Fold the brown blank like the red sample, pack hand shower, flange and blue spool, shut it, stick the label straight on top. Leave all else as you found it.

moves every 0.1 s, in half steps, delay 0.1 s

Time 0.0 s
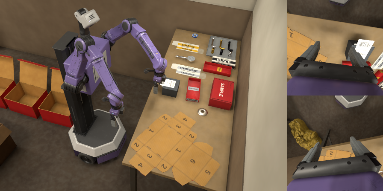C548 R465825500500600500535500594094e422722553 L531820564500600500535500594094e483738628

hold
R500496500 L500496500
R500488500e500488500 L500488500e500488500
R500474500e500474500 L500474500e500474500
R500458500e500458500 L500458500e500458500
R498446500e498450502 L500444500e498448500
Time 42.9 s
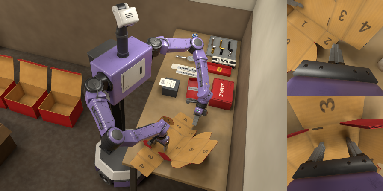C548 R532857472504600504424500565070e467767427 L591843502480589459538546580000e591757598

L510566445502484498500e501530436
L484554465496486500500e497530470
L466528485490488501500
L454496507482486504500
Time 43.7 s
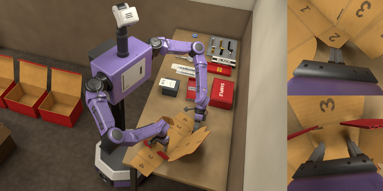C548 R532857472504600504424500565070e467767427 L588848495486584448523554581000e591760595

L421486498475496509500
L425492476
L433500459e500526478
L446508443500502500500e503534455
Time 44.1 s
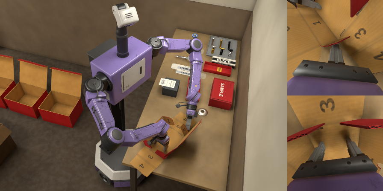C548 R532857472504600504424500565070e467767427 L575845496484574434518568571000e589761603

L457516436504502500500
L471526431506500499500
L481532432510500499500
L493526450
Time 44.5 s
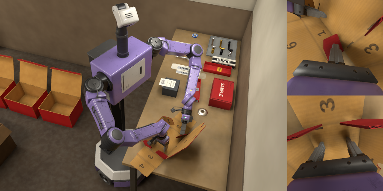C548 R532857472504600504424500565070e467767427 L567847486484574435518567572000e590767594

L499514472
hold
L504500502
L515486527496502500500
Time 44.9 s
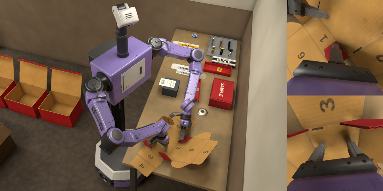C548 R532857472504600504424500565070e467767427 L565850480484577438519564574000e590769587

L526470554494504501500
L546468574494510503500
L560476574500518500500e497456571
L564480560507536493500
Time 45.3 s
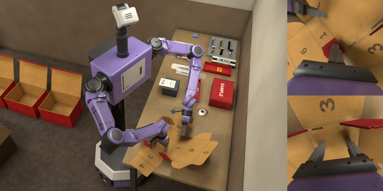C548 R532857472504600504424500565070e467767427 L568846487483575436520566572000e590765595

L555478547516554484500
L528460539522576476500
L506444540527590467500
L490432541528598461500e511456475
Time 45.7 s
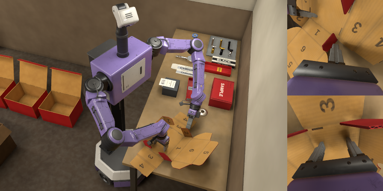C548 R532857472504600504424500565070e467767427 L577841497473581447544559568000e590759600

L488432541528596459500e511456471
L493452529521570470500e507470475
Le504482483
L502494504
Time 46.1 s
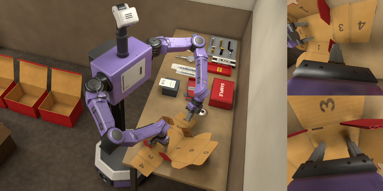C548 R532857472504600504424500565070e467767427 L575830504472593475584536540000e592752597

hold
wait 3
L502504496
hold
hold
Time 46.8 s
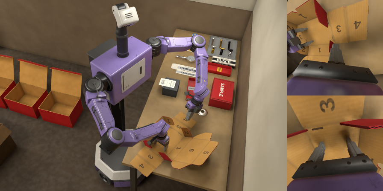C548 R532857472504600504424500565070e467767427 L575829505473594478587534536000e592751596

hold
L507510473504542502500
L511516449506582501500e509518394
L514520426506616503500e503530353
L516520422506624503500e489532338
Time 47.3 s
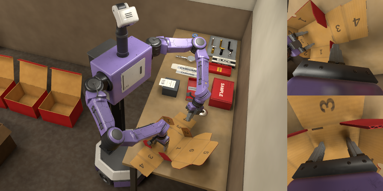C548 R532857472504600504424500565070e467767427 L576830502469594485592533520000e593752589

L516520426506626503500e473530336
L515524434506620503500e460528343
L507534453506584501500e461530393
L498542478504544500500
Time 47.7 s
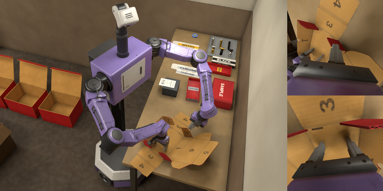C548 R532857472504600504424500565070e467767427 L578834490466593513582536455000e590757562

L492534499500514496500
L489520511495504492500
L480512520486502481500
L471512529477500470500
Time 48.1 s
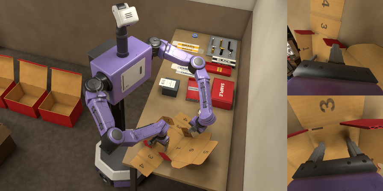C548 R532857472504600504424500565070e467767427 L577837487471594520571535440000e587760555

L462516538467500457500e530482591
L458522541461500452500e524490592
L460530540456500448500e517498583
L463536534457500452500e509508563
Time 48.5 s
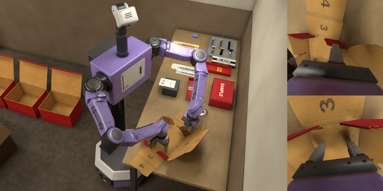C548 R532857472504600504424500565070e467767427 L571837493493600504576508435000e591756568

L472536523468500465500e504514542
R498524500 L485532512480500482500
R500506500502502500500 L498526502491498493500
R498478500
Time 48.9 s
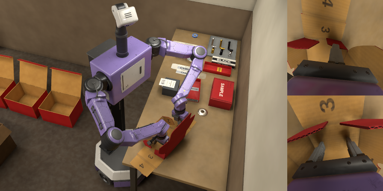C548 R532857472504600504424500565070e467767427 L565840498516597484574478436000e592757576

R478426502498502502500e482456482
R456376501492502505500e469422471
R428374487491502507500e444420466
R415410473493500507500e426436467
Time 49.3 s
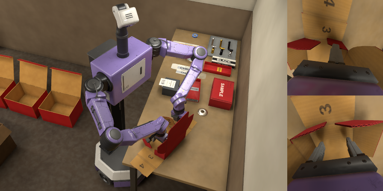C548 R529847472503600503425500566070e465761424 L565841498517597483574476437000e592757577

R426466465497500506500e431470477
R452508467498500504500e448494485
R491522467496500498500e477508496
R520520464491500491500e490510499 L504516498500500502500
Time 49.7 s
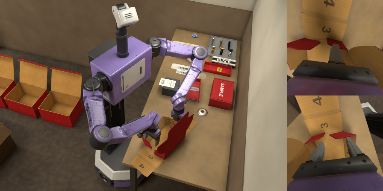C548 R516837468501600500425501566070e454753420 L565841498517597482574476437000e592757577

R538522460
R540528462
R529534471500500500500
R514536484502500504500
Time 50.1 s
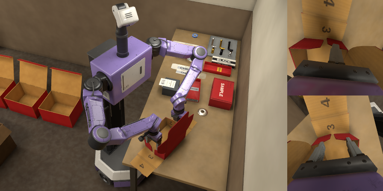C548 R521838462504600496425506566069e453754420 L565841498517597482573475437000e592757576

R504530496502500504500
R498526500 L504514500
L504498504
L505484514498492502500
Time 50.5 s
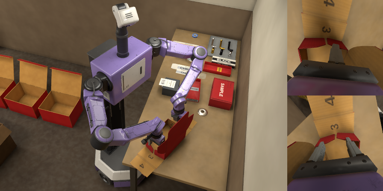C548 R523840460502600497425503566068e455755420 L565841498517597482574476437000e592757576

L509476533493458511500
L514476553486420520500e502492574
L519488568481388528500e496502595
L526500574481374530500e490506602
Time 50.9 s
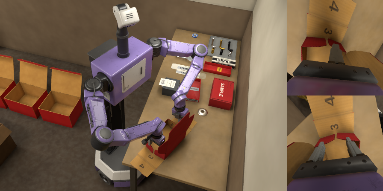C548 R523840460502600498425503566069e455755420 L566838502516597482585478453000e593755582

L538516578493368531500e489502584
L549530581507368529500e490498559
L557542583519368532500e490502543
L556544579523376530500
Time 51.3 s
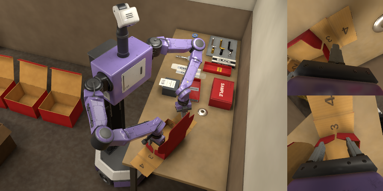C548 R523840460502600498425503566068e455755420 L572839515510598486596494526000e591756597

L540534554516410522500
hold
L505506508
hold
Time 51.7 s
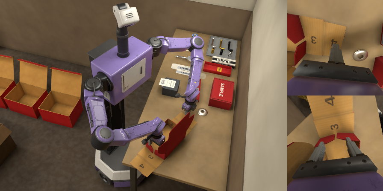C548 R523840460502600498425503566069e455754420 L580845526500600500567500574000e590756602

hold
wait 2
L500498500
L498498500
hold
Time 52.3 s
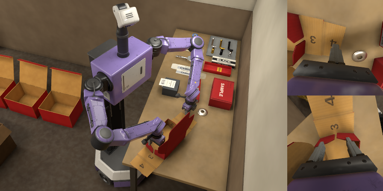C548 R523840460502600498425503566069e455754420 L580845526500600500566500575000e590756602

hold
hold
R496522500500502498509 L520522514
R498522498 L539542528
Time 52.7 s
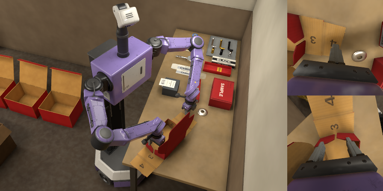C548 R523840460502600498425503566069e455754420 L579845526500600500566500575000e590756602

R500524498 L550560537
R502524496 L546558533
L530550521
R500524496500502500500 L515538507
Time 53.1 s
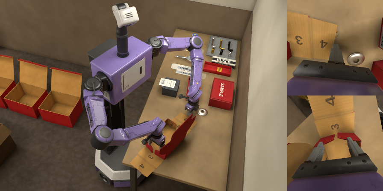C548 R524840459502600497425503566076e455754420 L586854532500600500566500575000e589757605

L497524490
R500524498 L488512479502502500500
L488500479e503508490
L492494485
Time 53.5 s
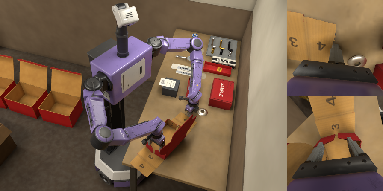C548 R524840459503600497425504566076e455754420 L586857532501600501567499574000e589759603

L490474483
L488454479
L479438472
L477440468496500502500
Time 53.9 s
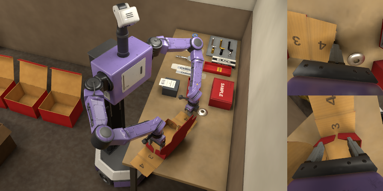C548 R524840459503600496425505566076e456754420 L586853531501600501567498574000e589758603

L495464490493500507500
L518500514489500511500
L527546525487500511500
L520574516489500511500
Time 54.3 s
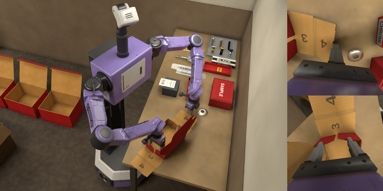C548 R524840459503600497426505567076e456754420 L586848531498600498567503574000e589755606

L500566496489500509500
L486534479487500511500e498520496
L477490470472500525500e487506530
L475458468454500541500
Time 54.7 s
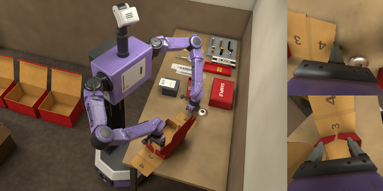C548 R524840459503600497426505567076e455754420 L586857531492599491566512574000e588758607

L466440459441500554500
L463438452439500555500
L458454444454500539500
L458482442472500523500
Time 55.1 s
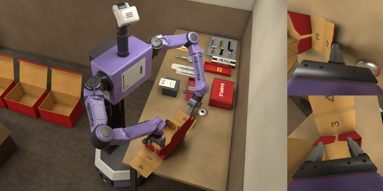C548 R524840460503600497425504566076e456754420 L581848527465586462557551564000e584757616

L465522451491500507500
L472550465500500500500
L475528468498500504500
L466490463489500511500
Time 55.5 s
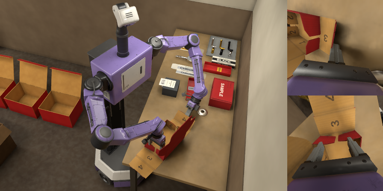C548 R524840460502600497425504566077e456754420 L577850520462581456554559560000e585759613

L457464454488502515500e500512496
L452450447486502516500
L459448450489502511500
L466458459493500509500
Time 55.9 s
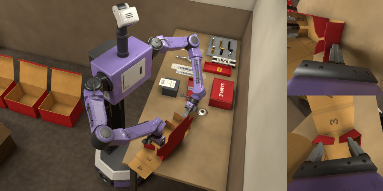C548 R524840460502600498425503566077e456754420 L570844514456575451550566555000e585761612

L477476470
hold
hold
L500500496
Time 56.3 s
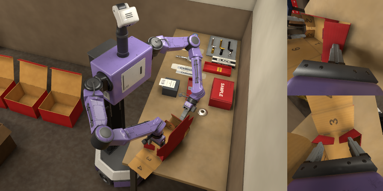C548 R524840460501600498425502567079e456754420 L567840510454572449548569554000e586760611

hold
L502506500
L514530515507500493500
L527560531517500486500
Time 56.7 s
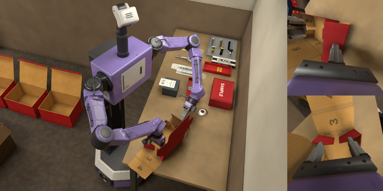C548 R524840460501600498425502567078e456754420 L567840510454572449548569554000e586760611

L530580537520500484500
L523578528517500486500
L505536506506500497500
L488486483493500507500
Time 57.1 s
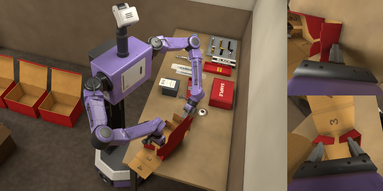C548 R524840460502600498425503567077e456755420 L571851515460580455553560560000e587761610

L474450466487500513500
L465440457485500514500
L465450457489500511500e500504498
L468460459
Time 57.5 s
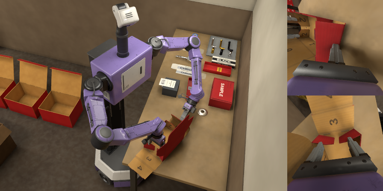C548 R524840460501600498425502567079e456754420 L567844511456574450549567556000e587761610

L479476470496502504500
hold
L497500492
hold
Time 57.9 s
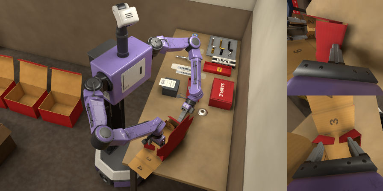C548 R524840460502600498425503566077e456755420 L563839507454572448548569554000e587761609

hold
R498524496500500500485 L501500488502500498540
R496524498502500502500 L498500478504500498540
R496526496502500502500 L495500466509500493540
R498524498502500502500 L489504457515500486517
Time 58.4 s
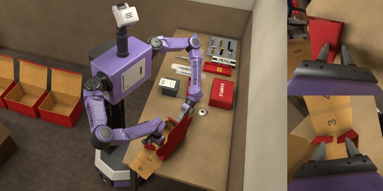C548 R523840460501600499425501566062e456755420 L563839505454573449549569554048e587761608

R498524496 L485504449522498476500
L478506446529498465500
R498524496 L474506444529496451500e523474389
Re498518502 L476510446528496439500
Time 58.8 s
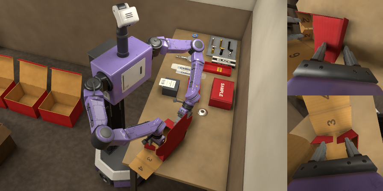C548 R523840460500600500425500566061e456755421 L559839498466584459557554562056e591759597

L487524455525490427500
L502538466520486422500
L514554482510482419500
R498524496500500500500 L522558496496484422500e478540408
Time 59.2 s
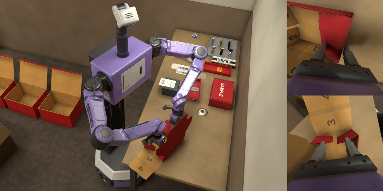C548 R523840460500600500425500566062e456755421 L557843491505596471568518571056e593755576

L523550510486488439500e481548450
L524536518482494458500
L518520516486498477500
hold
